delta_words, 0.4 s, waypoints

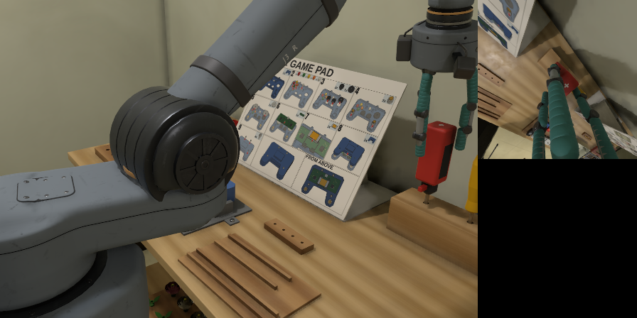R 340 284 722, 11 99 9, 79 -14 60, 66. Base. Camera 486, 0 41 91, 100 0 0

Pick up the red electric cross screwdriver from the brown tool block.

R right 1 down 32 tipaway 0 B500500500
